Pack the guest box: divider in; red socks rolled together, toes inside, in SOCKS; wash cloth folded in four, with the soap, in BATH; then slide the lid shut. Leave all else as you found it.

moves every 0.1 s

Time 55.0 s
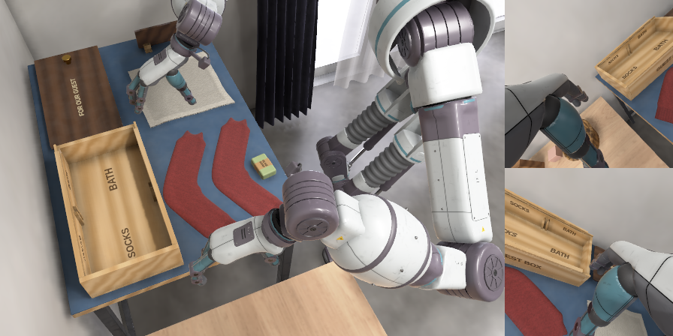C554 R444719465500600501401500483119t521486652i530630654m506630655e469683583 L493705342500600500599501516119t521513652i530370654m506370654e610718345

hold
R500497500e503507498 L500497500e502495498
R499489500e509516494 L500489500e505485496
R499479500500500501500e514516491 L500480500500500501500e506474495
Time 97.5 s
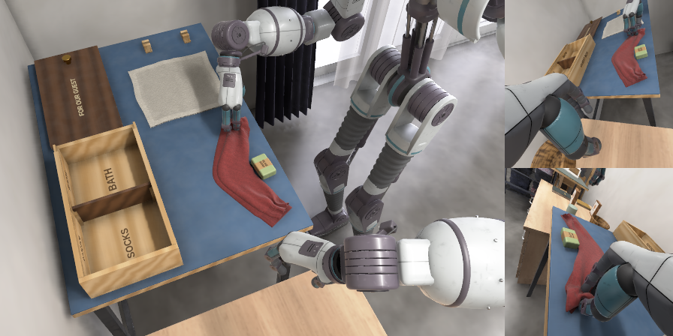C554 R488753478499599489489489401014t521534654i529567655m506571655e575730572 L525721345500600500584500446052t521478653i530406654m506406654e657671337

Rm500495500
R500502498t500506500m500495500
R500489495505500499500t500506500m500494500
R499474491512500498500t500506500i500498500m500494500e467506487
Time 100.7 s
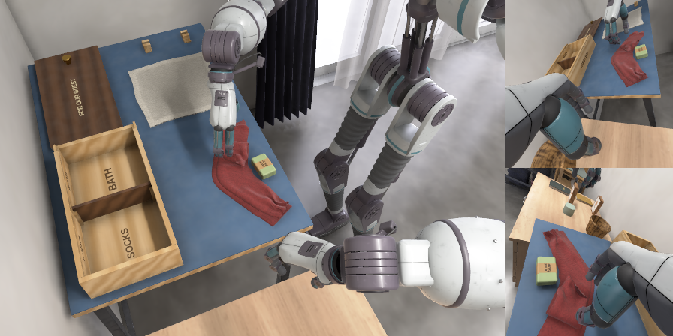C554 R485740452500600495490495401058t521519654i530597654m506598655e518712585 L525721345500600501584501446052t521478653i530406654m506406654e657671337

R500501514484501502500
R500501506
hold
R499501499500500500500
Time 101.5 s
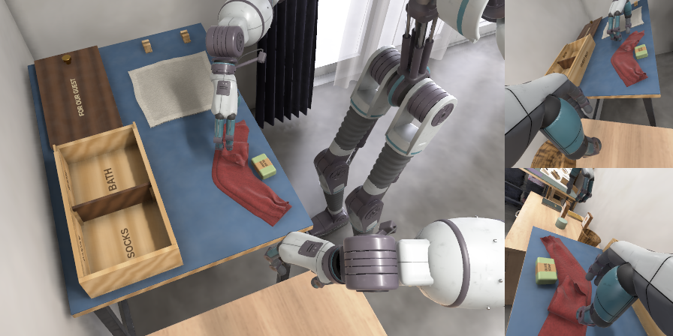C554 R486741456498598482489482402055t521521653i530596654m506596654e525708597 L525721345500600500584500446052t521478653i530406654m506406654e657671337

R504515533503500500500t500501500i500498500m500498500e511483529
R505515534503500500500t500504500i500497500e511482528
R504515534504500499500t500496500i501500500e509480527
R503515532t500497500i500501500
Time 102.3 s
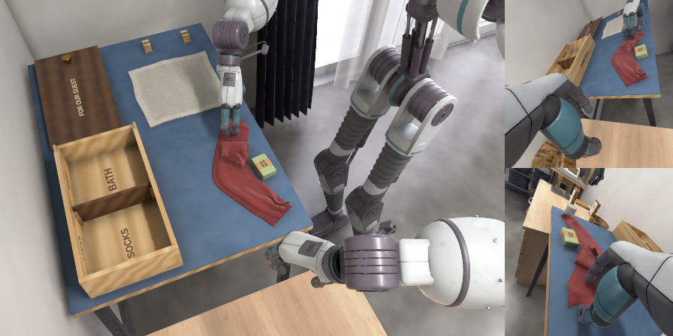C554 R488753479499600491489491401046t521525653i530592655m506593654e531695614 L525721345500600500584500446052t521478653i530406654m506406654e657671337

R500505496t500503500i500495500m500495500
R500504496502500500500t500503500i500495500m500495500
Rt500504500i500495500m500495500
R500503498i500495500m500495500
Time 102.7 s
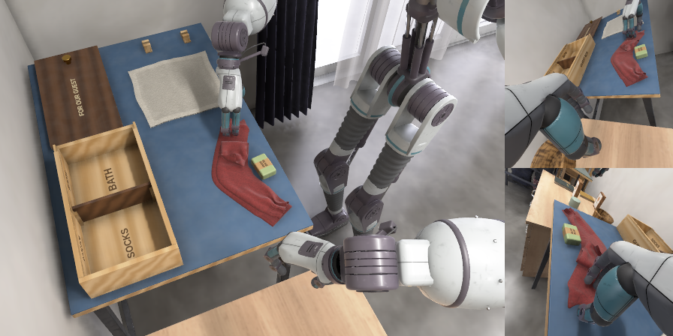C554 R488754479500600497489497401041t521525653i530586655m506586654e530697611 L525721345500600500584500446052t521478653i530406654m506406654e657671337

R499503497498500500500t500505500i500495500m500495500
Rt500506500i500495500m500495500
R499503497i500495500m500495500
R500503497498500500500t500507500i500495500m500495500
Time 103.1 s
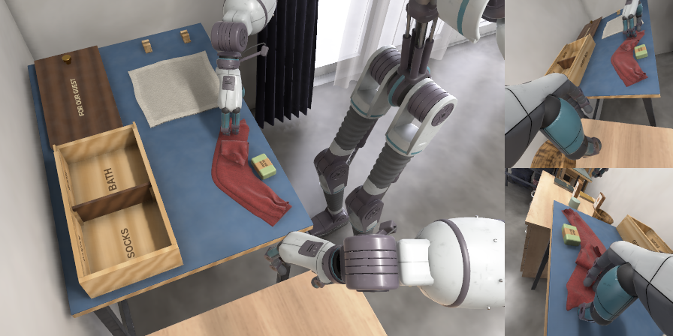C554 R488754478500600496489496401033t521527654i530580655m506580654e529698611 L525721345500600500584500446052t521478653i530406654m506406654e657671337

R500503497t500507500i500495500m500495500
R500503497498500500500t500507500i500495500m500495500
R500504497497500501500t500508500i500495500m500495500
R500504497t500508499i500495500m500495500
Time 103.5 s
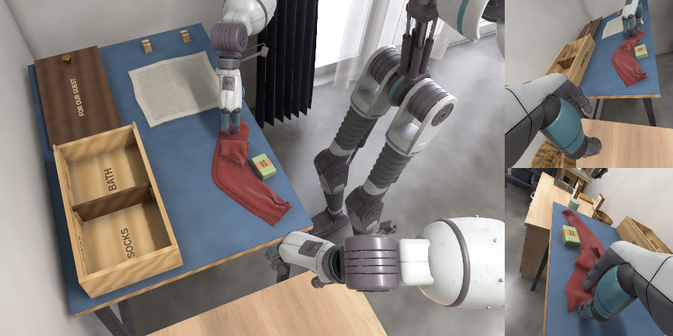C554 R488753477499600495489495401023t521530654i530574655m506574655e530698611 L525721345500600500584500446052t521478653i530406654m506406654e657671337

R500504498498500500500t500509499i500495500m500495500
R499504497498500500500t501509499i500494500m500495500
R499504497498500500500i500494500m500495500
Rt500506500i500494500m500495500
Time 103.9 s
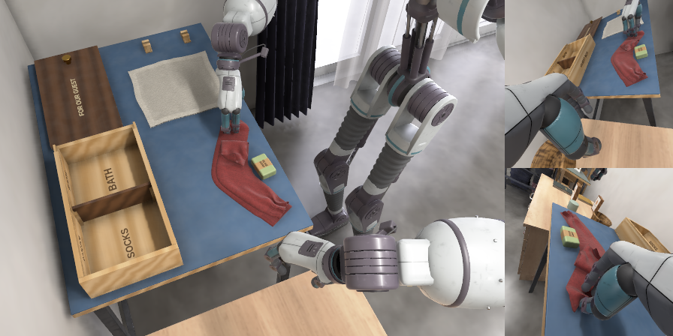C554 R488753476499600494489494401010t521538653i530568655m506568655e530698611 L525721345500600500584500446052t521478653i530406654m506406654e657671337

Rt500506500i500494500m500495500
R500501498500500500500t500507500i500494499m500494500
R500489496505500499500t500507500
R499475492511500499500t500507499e480510479
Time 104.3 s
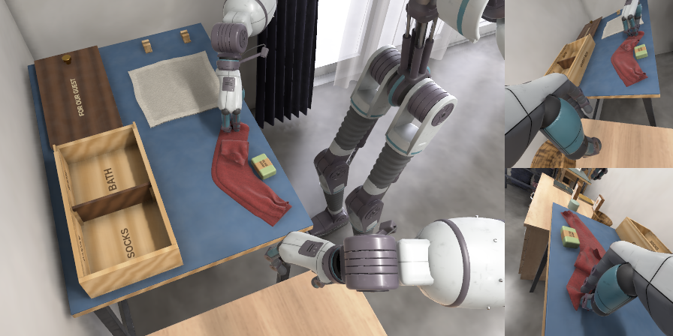C554 R488752476500600496489496401000t521543654i530562655m506562655e528699609 L525721345500600500584500446052t521478653i530406654m506406654e657671337

R498468484516500498500t500508499e473522461
R498473478518500497500t500506499m500498499e465526445
R497482470520500497500t502518494i499488495m501494497e459526432
R496492463521500498500t504531487i498479490m501490494
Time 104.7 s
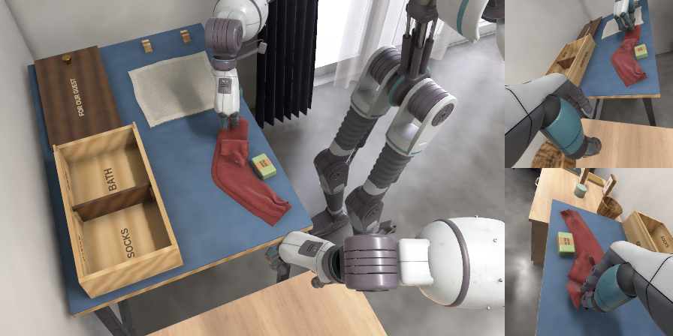C554 R487742469503598520489520403000t521545654i530563655m506561655e515708589 L525721345500600500584500446052t521478653i530406654m506406654e657671337

R496502459521500498500t505539482i498473487m501488493
R496511460520499498500
R497520465519499498500i497474488
R498527471520500498500
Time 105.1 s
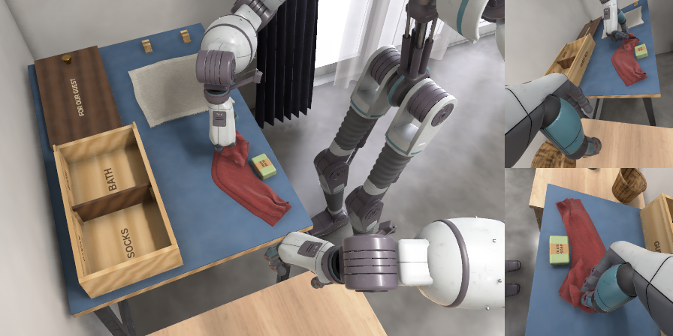C554 R486746455506588547491547412000t520546654i530562655m504558653e502714558 L525721345500600500584500446052t521478653i530406654m506406654e657671337

R499521481515500499500t505530487i499481491m503496497
R499508489t502510495i500500498m501509500
R500499496t502489499i501517501m500519501
R501498498t502483501i503521500m500523502
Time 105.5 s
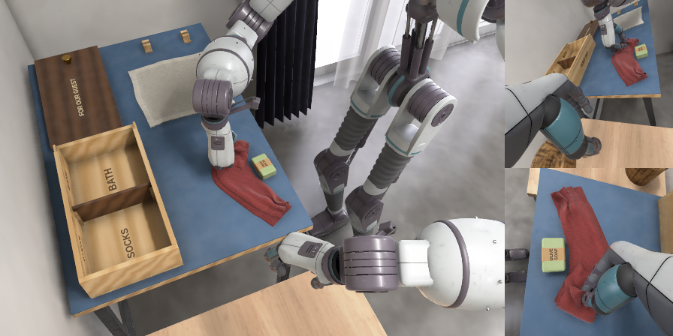C554 R485751450507581559491559420000t520548652i529567655m505566653e500715546 L525721345500600500584500446052t521478653i530406654m506406654e657671337

R500498497t502479501i501522499m501523501
R499498496t500489501i500512499m501512500e493496498
R499499496t500497500i500506500m501506500e489492500
R499499496t500501500e488491500
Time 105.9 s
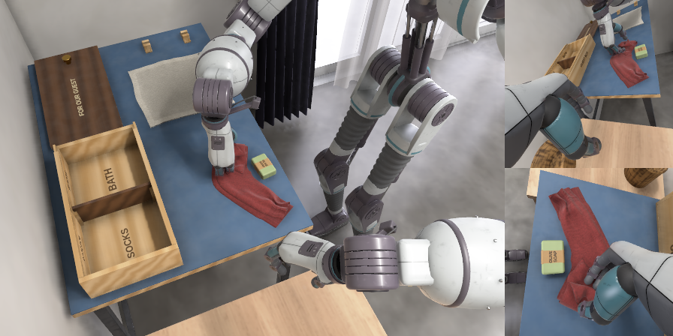C554 R485750448506581558491559419036t522529653i530586654m506585654e497714546 L525721345500600500584500446052t521478653i530406654m506406654e657671337

R499493491t500498500i500505501m500506501e488492493
R499486485t500494500i500509500m500510500e480487487
R498480484497500500500t500491500i500512500m500513500e480485491
R498480488493500501500t500491500i500508500m500508500
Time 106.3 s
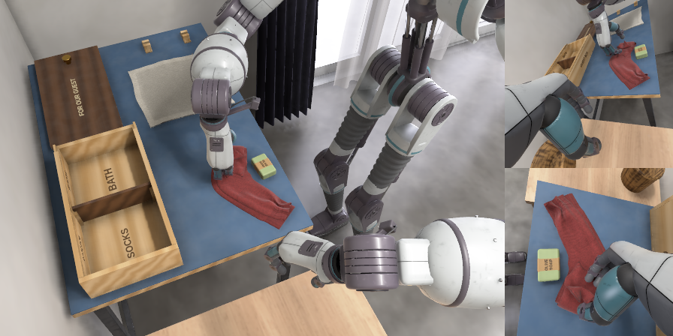C554 R484745443506582557491558419049t522525653i530595655m506595654e490709542 L525721345500600500584500446052t521478653i530406654m506406654e657671337

R500486498486501501500i500503500m500503500
R501492508480500501500m500499500
R501495516475500502500i500499500
R501497519474500503500
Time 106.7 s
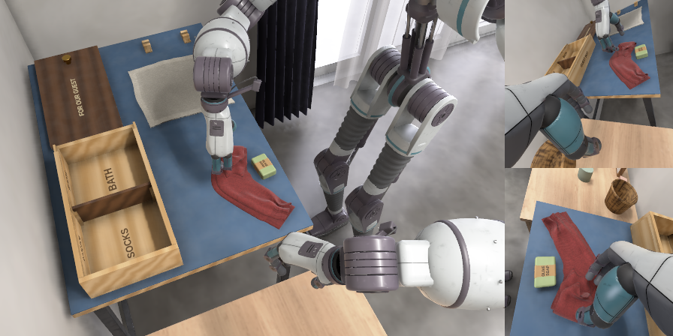C554 R485741444504594535490535407058t522519653i530598655m506598654e494709557 L525721345500600500584501446052t521478653i530406654m506406654e657671337

R502499520473500503500
R502499520473500503500
R502500520474501503500
R501500520474501503500
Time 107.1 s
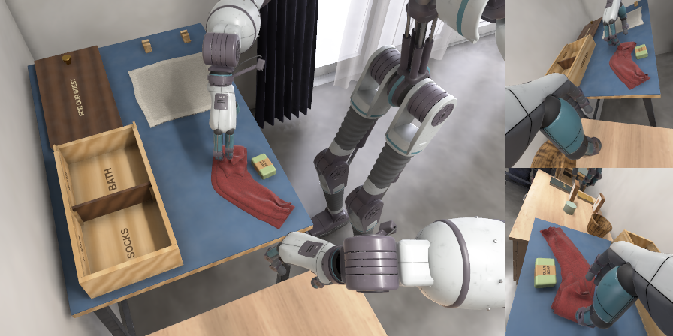C554 R485740450500600498489498401058t522519653i530597655m506597654e508706586 L525721345500600500584501446052t521478653i530406654m506406654e657671337

R501500515481500502500
R500501508491500501500
hold
hold
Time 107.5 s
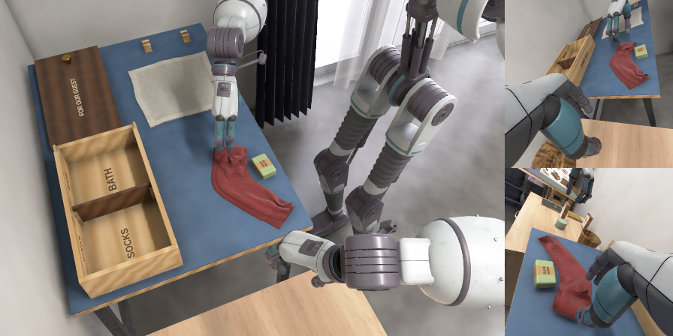C554 R486740453498598481489481402058t522519653i530597655m506597654e515702597 L525721346500600500584500446052t521478653i530406654m506406654e657671337

hold
hold
hold
R500500501
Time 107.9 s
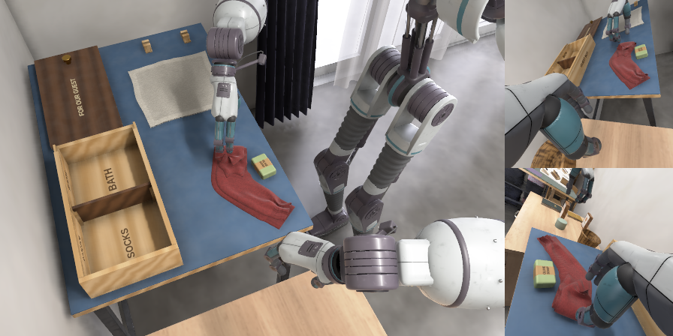C554 R486740453498598481489481402058t522519653i530597655m506597654e515702597 L525721345500600500584500446052t521478653i530406654m506406654e657671337

hold
hold
hold
R499514502
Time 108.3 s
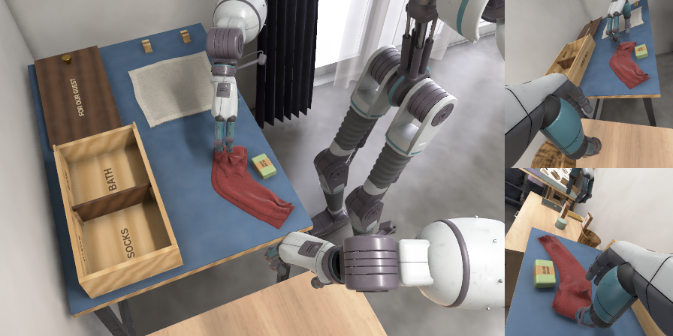C554 R486740453498598481489481402058t522519653i530597655m506597654e515702598 L525721345500600500584500446052t521478653i530406654m506406654e657671337

R498527504
R498533504
R499527501t500502500i500498500m500498500
R500518499503500500500t500505500i500495500m500495500
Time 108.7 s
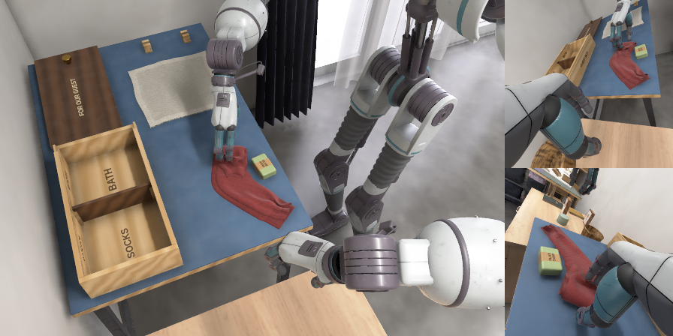C554 R485750454498598481489481402058t522519653i530597655m506597654e518703598 L525721345500600500584500446052t521478653i530406654m506406654e657671337

R500508497506500500500i500495500
R500504496t500504500i500495500m500495500
Rt500504500i500495500m500495500
R499503499499500500500t500504500i500495500m500495500
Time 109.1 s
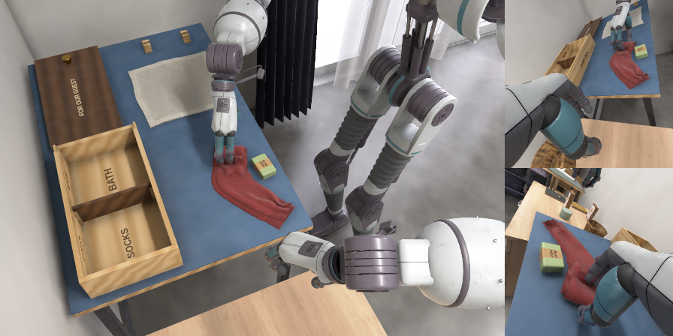C554 R485753453498599487489487401048t521522653i530591655m506591654e516705595 L525721345500600500584500446052t521478653i530406654m506406654e657671337

R499502499498500500500t500504500i500495500m500495500
R500503498497500500500t500504500i500495500m500495500
R500503498t500505500i500495500m500495500
R500503498497500500500i500495500m500495500
